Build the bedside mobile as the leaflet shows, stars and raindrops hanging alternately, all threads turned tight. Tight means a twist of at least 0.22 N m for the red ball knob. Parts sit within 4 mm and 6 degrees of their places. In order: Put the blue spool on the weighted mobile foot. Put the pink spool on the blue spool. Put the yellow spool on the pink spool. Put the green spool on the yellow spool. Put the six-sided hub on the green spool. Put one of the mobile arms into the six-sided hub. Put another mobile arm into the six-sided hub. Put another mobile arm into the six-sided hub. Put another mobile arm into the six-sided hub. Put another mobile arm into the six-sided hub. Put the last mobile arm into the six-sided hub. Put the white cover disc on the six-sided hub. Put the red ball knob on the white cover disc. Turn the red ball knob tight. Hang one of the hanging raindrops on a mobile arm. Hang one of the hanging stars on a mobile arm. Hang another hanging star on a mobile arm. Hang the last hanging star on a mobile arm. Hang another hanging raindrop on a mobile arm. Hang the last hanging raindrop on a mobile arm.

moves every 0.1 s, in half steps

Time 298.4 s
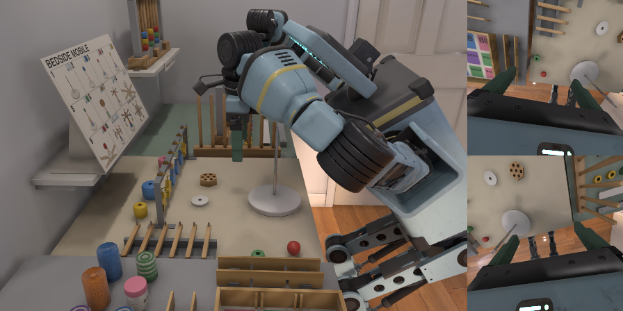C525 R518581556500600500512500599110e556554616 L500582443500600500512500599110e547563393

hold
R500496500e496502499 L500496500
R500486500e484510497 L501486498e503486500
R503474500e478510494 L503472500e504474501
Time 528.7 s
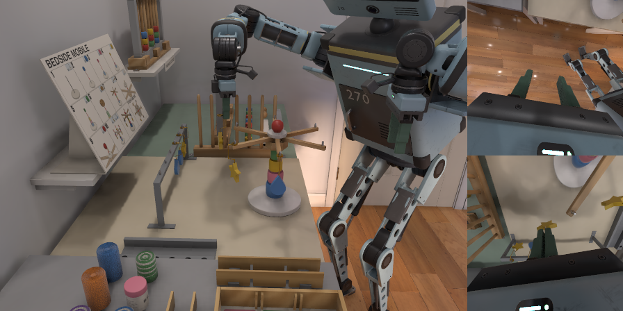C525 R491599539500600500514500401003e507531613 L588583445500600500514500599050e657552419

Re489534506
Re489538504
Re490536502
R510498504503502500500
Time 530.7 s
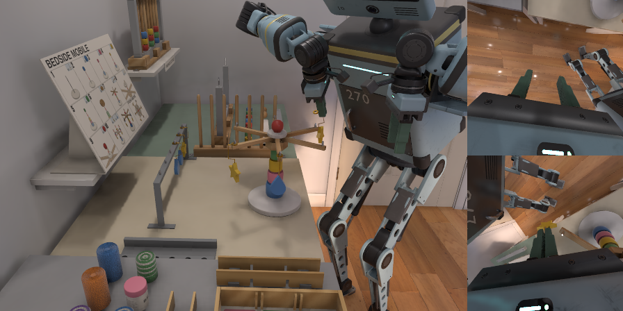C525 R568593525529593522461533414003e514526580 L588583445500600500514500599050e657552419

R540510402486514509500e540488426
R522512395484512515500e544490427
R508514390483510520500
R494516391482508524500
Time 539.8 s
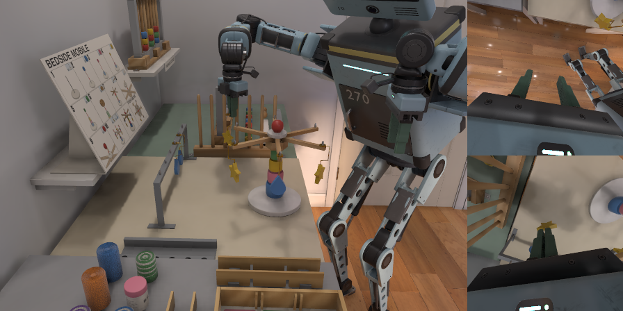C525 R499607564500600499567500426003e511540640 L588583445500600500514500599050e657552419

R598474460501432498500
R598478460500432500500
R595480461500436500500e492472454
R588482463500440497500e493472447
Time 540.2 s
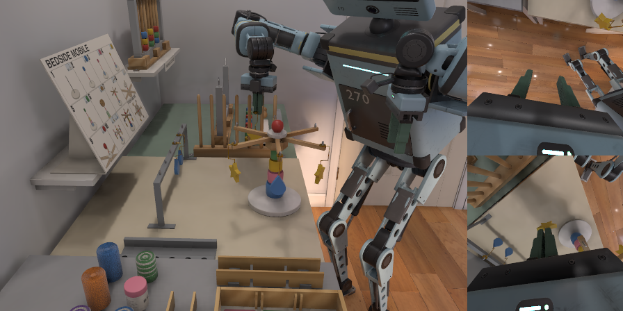C525 R520601556499600500595501468003e509535631 L588583445500600500514500599050e657553419

R570488468500452497500e494480452
R548494478500468500500
R523498488500484500500
hold
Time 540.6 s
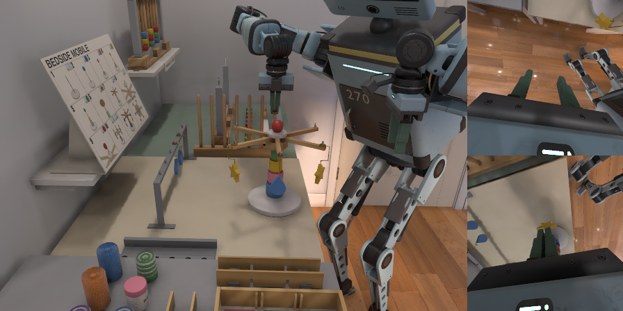C525 R532599551500600500600500494003e508532623 L588583444500600500514500599050e657552419

R500500500
hold
R500500497
R499500492
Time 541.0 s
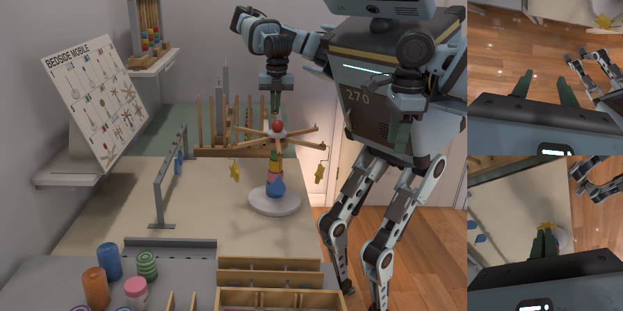C525 R532599551500600500600500494003e508532623 L588583445500600500514500599050e657552419

R497500485
R496502483
R499508486
R499512492
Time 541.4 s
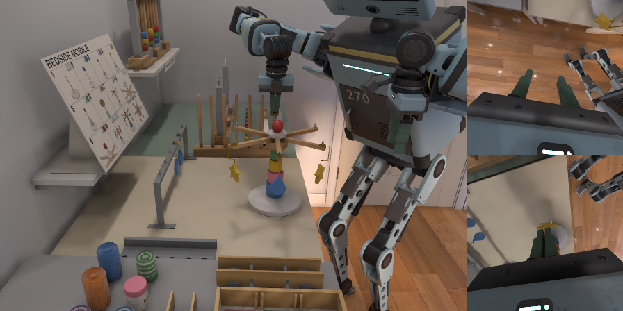C525 R531600547500600500600500494003e507532619 L588583444500600500514500599050e657552419

R498516499
R499518502
R500518500
R500510500
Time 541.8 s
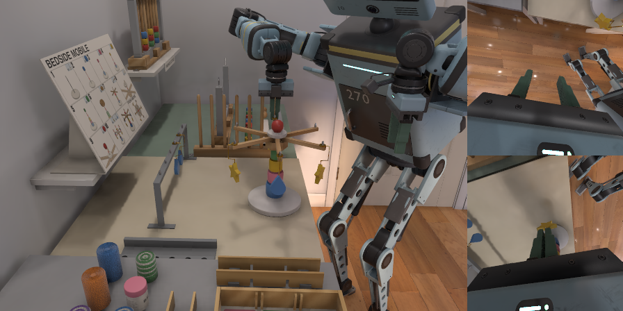C525 R531604547500600500600500494003e507534619 L588583445500600500514500599050e657552419

hold
hold
R500502500500500500515
hold
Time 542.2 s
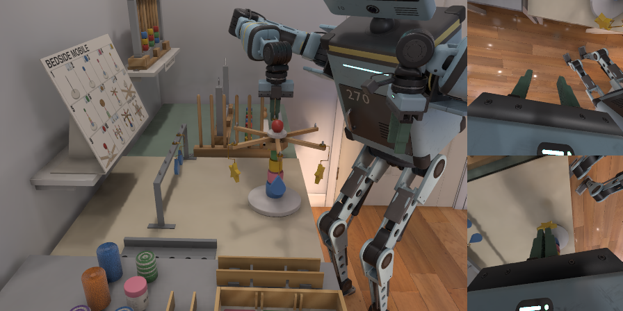C525 R531604547500600500600500494004e506534619 L588583445500600500514500599050e657552419

hold
hold
R500496500
R500478500
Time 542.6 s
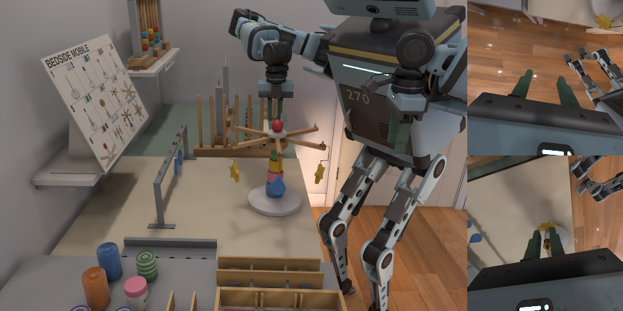C525 R531604547500600500600500494018e506534619 L588583445500600500514500599050e657552419

R497460500500502500500
R488458505500508500500e511478512
R472466508500516500505
R444480512500530500500
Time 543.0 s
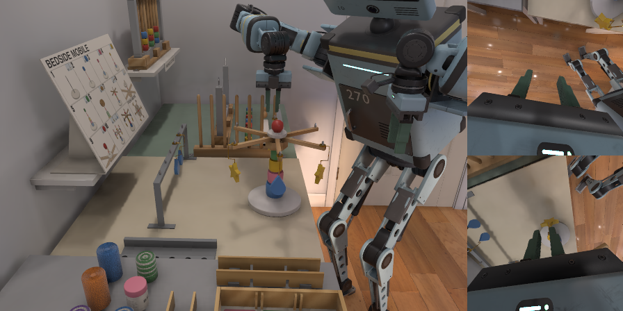C525 R528596548500600500599500488022e508531622 L588583445500600500514500599050e657552419

R420496516501544498500
R406510517501552498500
R402520516500556500500
R400524514499558502500e499514513
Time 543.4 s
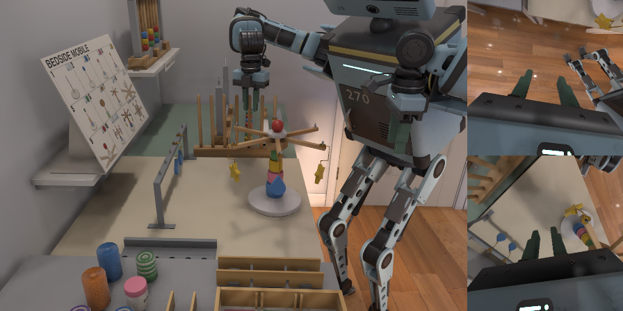C525 R509597551501600500588499452023e508534628 L588583445500600500514500599050e657552419

R400526514500558500500
R400526514502556501500
R402528513500556503500
R402528513499556502500
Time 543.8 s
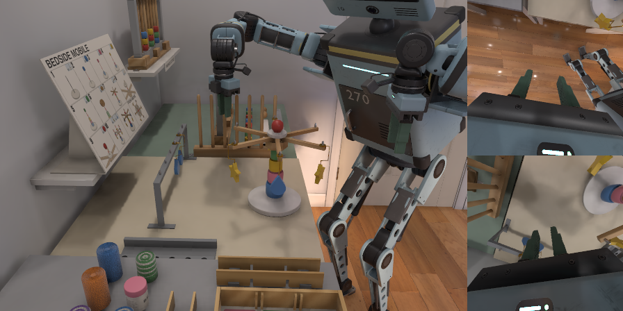C525 R487603554501600500559500419023e507538628 L588583445500600500514500599050e657553419

R402530513500556500500
R404534512502556501500
R406536511500556503500e490512465
R411538511499552502500e489518461
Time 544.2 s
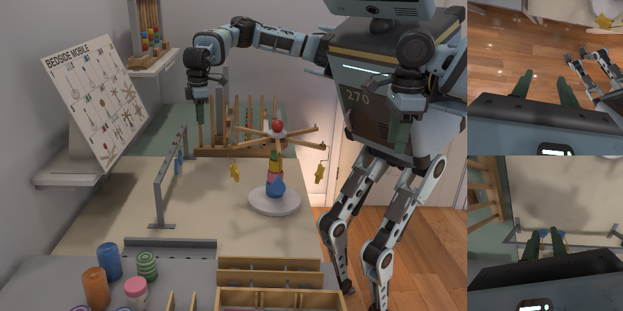C525 R465611557501600500519500402023e505542621 L588582445500600500514500599050e657552419

R423542510499544502500
R448544505500528500500
R473536501500514503500
R491522498
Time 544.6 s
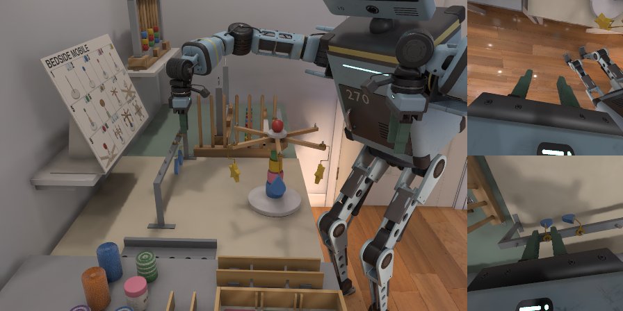C525 R453619559500600500496500400023e503548615 L588583445500600500514500599050e657552419

R498506499500502500500
hold
hold
R502512501
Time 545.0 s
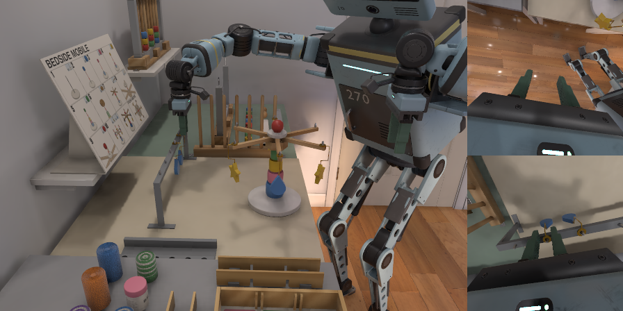C525 R453620558500600500495500400023e503548614 L588583445500600500514500599050e657552419

R502522501499500502500
R502522501
R500516500500500500477
R500512500
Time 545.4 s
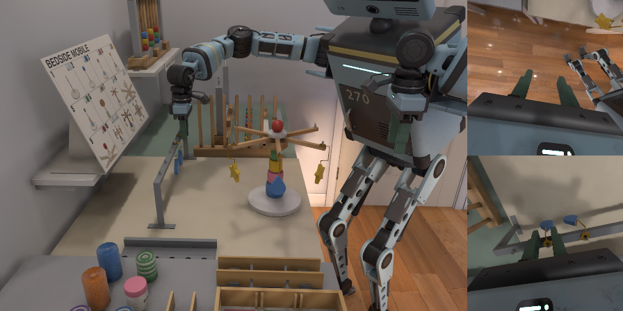C525 R453624559500600500495500400019e503550615 L588583445500600500514500599050e657552419

hold
R500502500
hold
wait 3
R500488500
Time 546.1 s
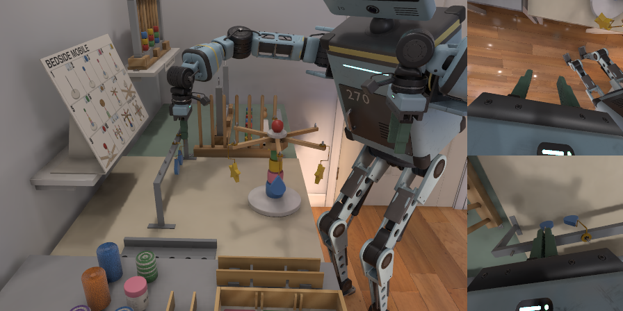C525 R453625559500600500495500400003e503550614 L588583445500600500514500599050e657552419

R503474500
R514468499
R525470498
R535474499
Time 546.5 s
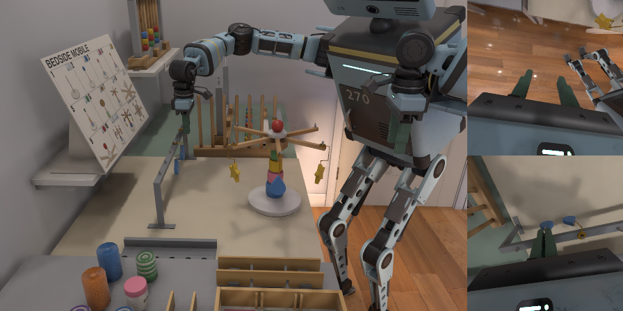C525 R456619558500600500495500400003e503547617 L588583445500600500514500599050e657552419

R547478498500498500500
R568480498501496498500
R586478498503494497500e512470532
R599478499505492497500e512474529
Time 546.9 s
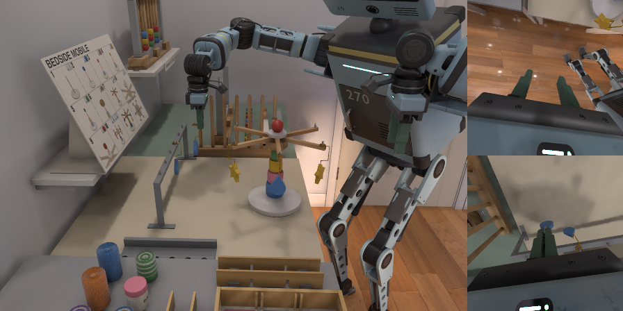C525 R470614558500600501498501400003e505542624 L588583445500600500514500599050e657552419

R603478500505492497500e510480525
R605480498504492495500e510482522
R605480498505492494500e508482512
R606482499507490495500e506484505
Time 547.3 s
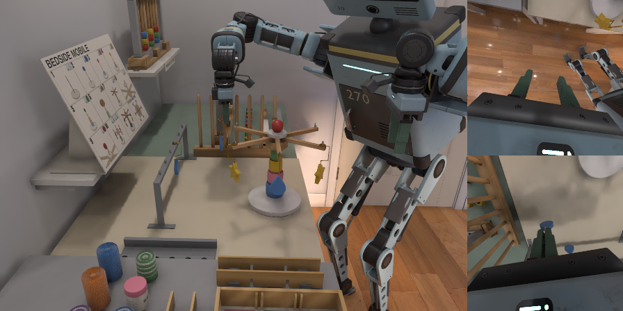C525 R494610558503600504504504400003e508538629 L588583445500600500514500599050e657552419

R605480498507490495500e506480500
R605480498505490494500e505478494
R605480498505490494500e503478487
R606480497505490497500e501478477
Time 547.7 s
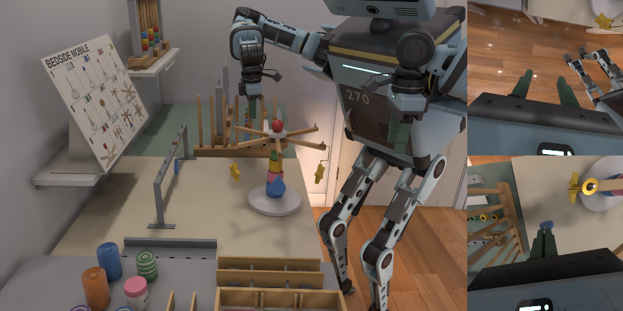C525 R514606558504600508511508401003e509533628 L588583445500600500514500599050e657552419

R604482493505490497500e500474466
R602484486503488497500e502472452
R599484475500486497500e503468442
R595488461498484499500e504468422
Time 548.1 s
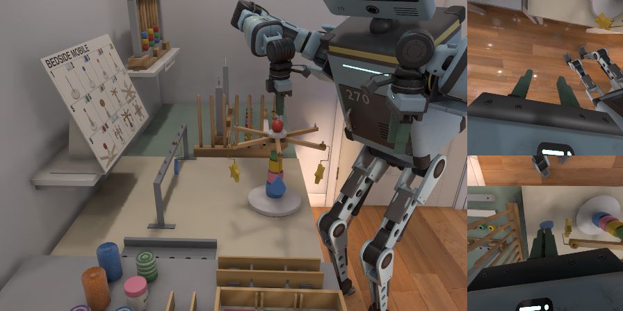C525 R539601555505599511521510403003e509527618 L588583445500600500514500599050e657553419

R588490447496482499500e509472404
R585492436493482499500e514472401
R580494429492480501500
R574496424490480502500
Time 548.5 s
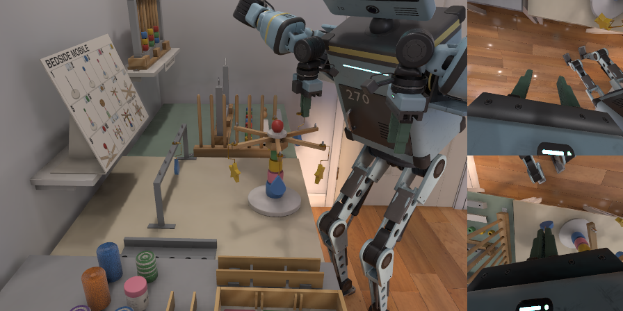C525 R556600544503600509532507406003e512520596 L588583445500600500514500599050e657552419

R564498423487482502500
R544502435487486502500
R526504451490490502500
R509502474496494502500
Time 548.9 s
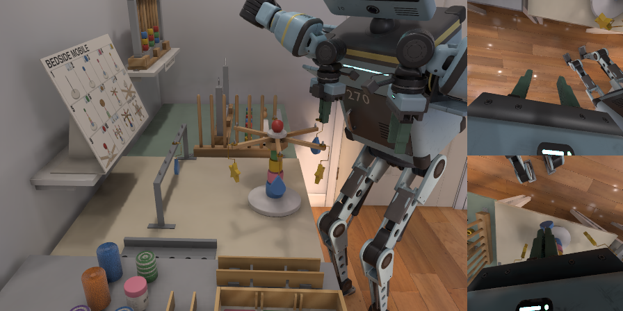C525 R568600528500600501545500411003e518519580 L588583444500600500514500599050e657552419

R502500491
hold
hold
R493498496
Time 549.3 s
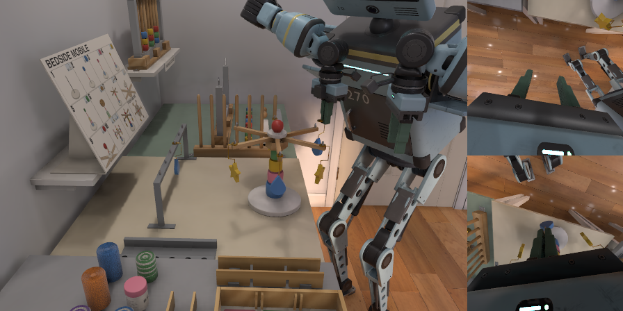C525 R569600527500600500546500411003e518519579 L588583445500600500514500599050e657552419

R487498491
R484498491500502500500
R485498493
R490502494
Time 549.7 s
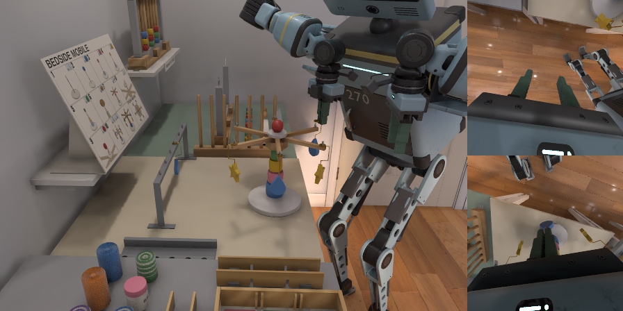C525 R565599525500600500545500411003e517520580 L588583445500600500514500599050e657552419

R494508495
R495514496
R498516499
R500516500
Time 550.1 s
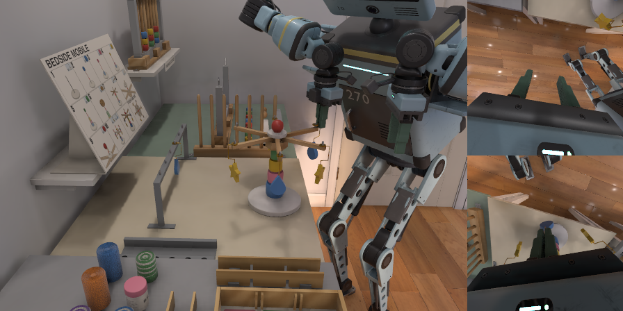C525 R565602525500600500545500411003e517522579 L588583445500600500514500599050e657552419

R500514500
R500510500
hold
hold
hold
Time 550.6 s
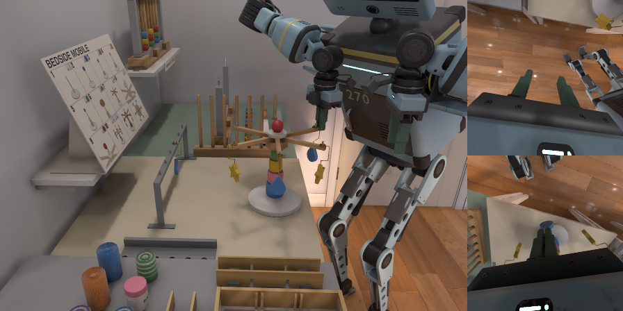C525 R565604525500600500545500411003e516523578 L588583445500600500514500599050e657552419

R500500500498500499515
hold
R500500500500500500500
hold
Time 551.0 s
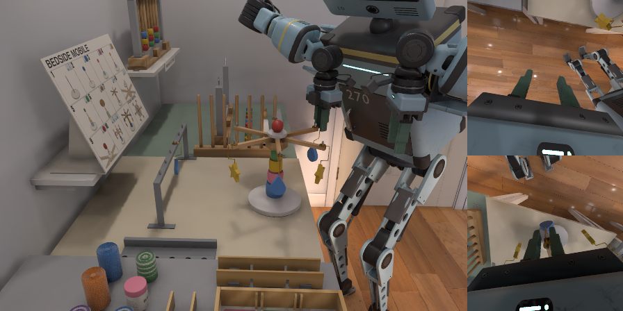C525 R565604525500600500545500411018e516523579 L588583445500600500514500599050e657552419

R500488500
R500468500e506480511
R493454502500502500500e506474521
R479450503
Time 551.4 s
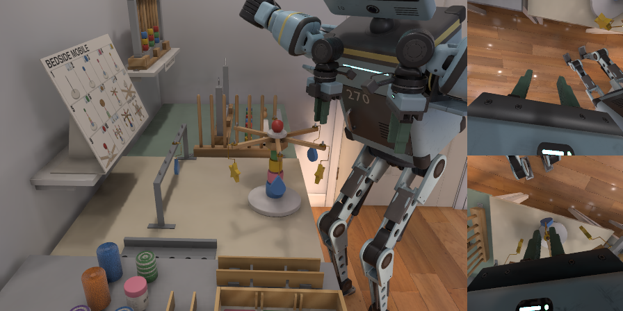C525 R564597525500600500544500410018e517519581 L588582445500600500514500599050e657552419

R455460509498506499505
R427474517498510499500
R408486521500510500500
R399498521502512501500
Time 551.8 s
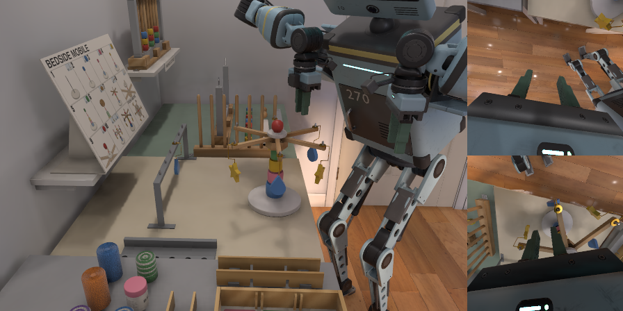C525 R547592528500600499538499407023e513520594 L588583445500600500514500599050e657552419

R399508521502512501500
R401512523500512500500
R400514524500514500500e488522550
R401516525503514500500e492518543
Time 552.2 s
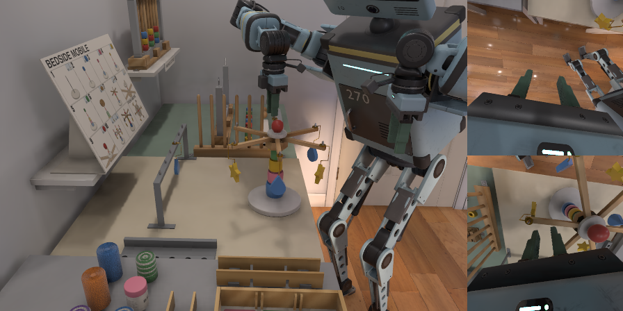C525 R525594533501600500528499404023e509526607 L588583445500600500514500599050e657552419

R400516524502512501500
R400518524502512501500
R402520521502514501500
R405522518502514501500
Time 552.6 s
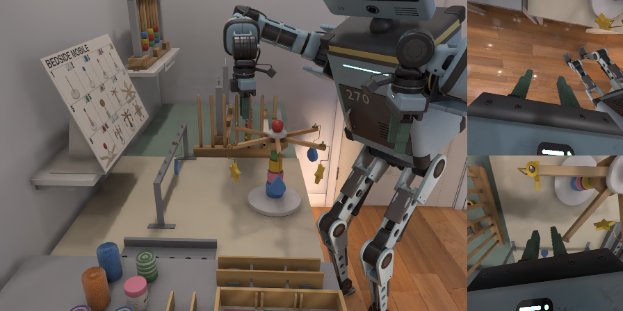C525 R503599538501600501519501402023e507532613 L588583445500600500514500599050e657552419

R403524514500512500500
R401526510499512502500
R400528506499514502500e493520486
R402528503499514502500e493520475
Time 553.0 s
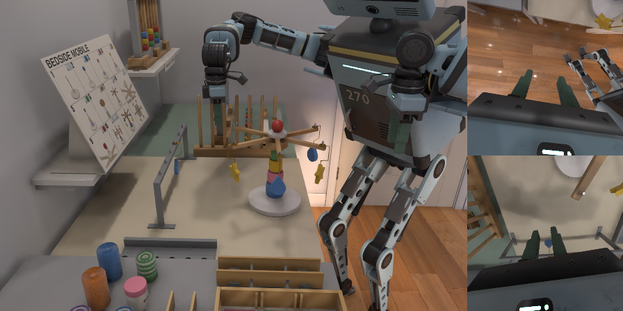C525 R484604540501600500510500400023e505537613 L588583445500600500514500599050e657552419

R404532501499514502500e491528468
R402534500499512502500e493528462
R405538500499512502500e492532454
R412540498499512502500
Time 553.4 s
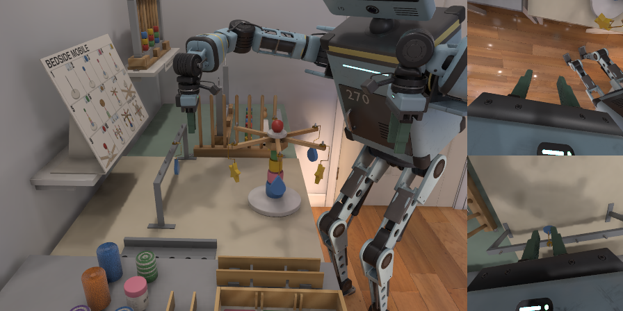C525 R460613541501600500499500400023e503544604 L588583445500600500514500599050e657552419

R433542498499510502500
R460536497499506502500
R484530497
hold
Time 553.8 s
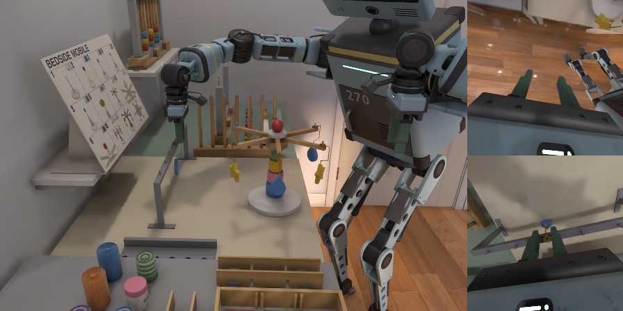C525 R452620540501600500495500400023e503551597 L588583445500600500514500599050e657553419

R500502497
hold
R500500500
R500506500
R499516502502502501500
